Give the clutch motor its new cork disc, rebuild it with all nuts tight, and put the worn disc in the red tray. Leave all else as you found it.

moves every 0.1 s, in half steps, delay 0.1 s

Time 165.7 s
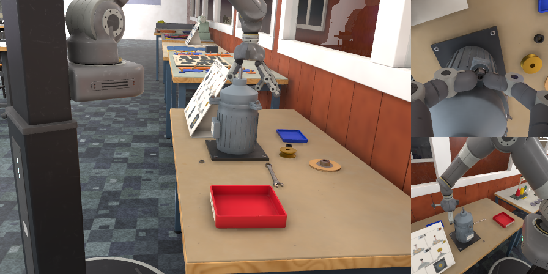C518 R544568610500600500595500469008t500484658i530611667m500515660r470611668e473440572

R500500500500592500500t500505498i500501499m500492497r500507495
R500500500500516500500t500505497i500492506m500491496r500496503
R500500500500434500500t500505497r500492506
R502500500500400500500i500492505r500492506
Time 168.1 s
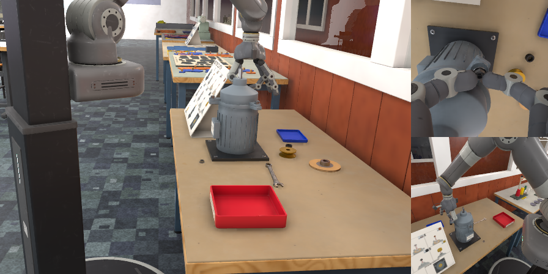C518 R544567610500600500598500517006t500485658i530600674m500514660r470600673e476439568

hold
Ri500498500m500493497
R500494498t500504498m500494498
R500484498t500503498m500495498r500501500
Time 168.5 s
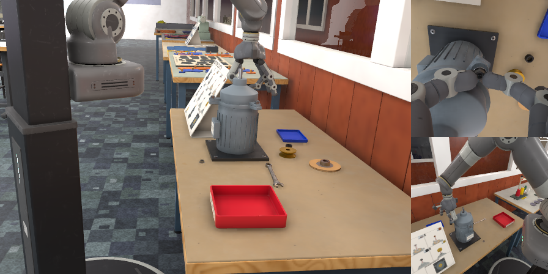C518 R544567610500600500598500517006t500485658i530597675m500514660r470595676e476439568

R500470498500502500500i500503499m500496498r500504498
R504462498t500502499i500506497r500507497
R513460495500504500500i500508496m500497498r500508496
R525464488500506500500i500507496r500508496
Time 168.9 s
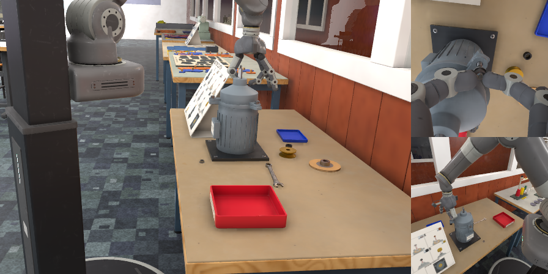C518 R544561610500600500599500516006t500485658i530599674m500514661r470598675e474437566

R542478478500506500500i500507496r500507496
R555492471500506500500i500506497r500506496
R568510460500510502500i500505497r500505497
R575524451500512500500i500504498r500504498
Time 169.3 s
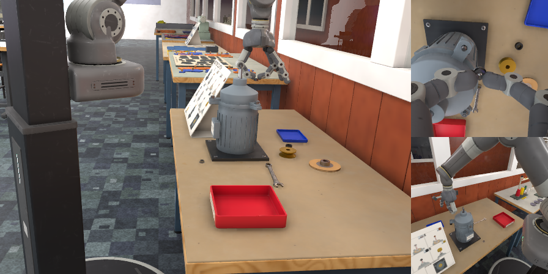C518 R552556605500600500599500512006t500485658i530607670m500514660r470607670e477437564

R574534443500512500500r500503498
R568540438500514500500i500502499r500502499
R563544434500514498500i500501499
R555544429500514498500m500498499r500501499
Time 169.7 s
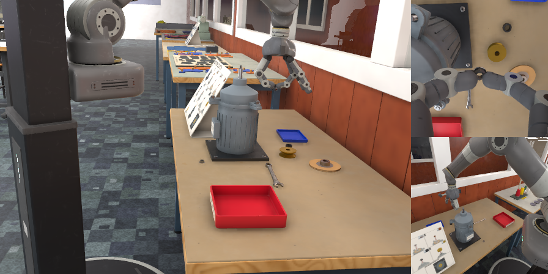C518 R569563593499600500600501502006t500485658i530611668m500514660r470611667e489445563

R548544422500516498500i500501499
R540544417500516498500
R530544416500514500500
R522544414500514500500
